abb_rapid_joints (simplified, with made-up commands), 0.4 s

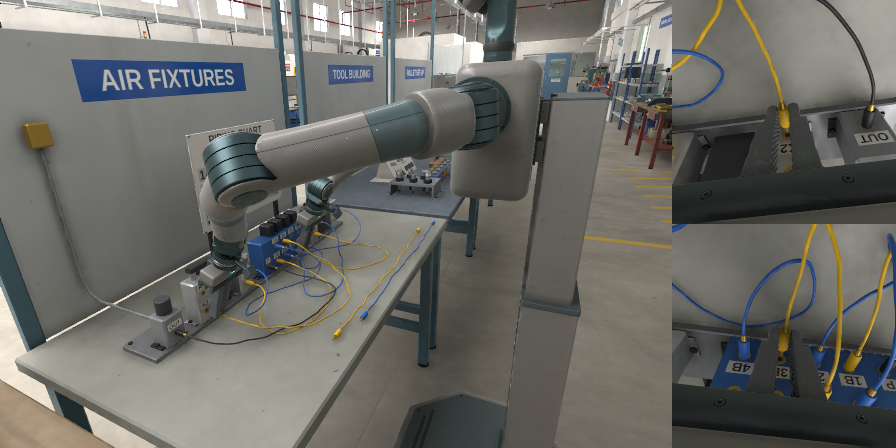R joints 71 19 -102 90 -131 68 -96, 670 -51 879, 37 0 -93, 1 100 0, 13. L joints 84 50 -121 93 -120 41 -118, 671 381 879, 36 0 -93, 0 100 0, 13. Torso joints 858. Base. Camera -47 1017 1448, 44 -83 -35, -89 -45 -5
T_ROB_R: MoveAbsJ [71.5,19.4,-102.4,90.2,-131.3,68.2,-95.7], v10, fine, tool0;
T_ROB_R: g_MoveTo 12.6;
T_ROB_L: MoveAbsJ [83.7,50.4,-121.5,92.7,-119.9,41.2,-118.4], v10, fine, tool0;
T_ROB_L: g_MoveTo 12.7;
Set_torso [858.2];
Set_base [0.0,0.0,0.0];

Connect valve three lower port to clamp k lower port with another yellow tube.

T_ROB_R: MoveAbsJ [71.6,19.1,-102.3,88.9,-130.2,67.6,-97.1], v20, fine, tool0;
T_ROB_R: g_MoveTo 0.0;
T_ROB_L: MoveAbsJ [83.7,49.9,-121.5,91.6,-118.9,40.6,-119.8], v20, fine, tool0;
T_ROB_L: g_MoveTo 0.0;
Set_base [-0.1,-0.1,0.0];
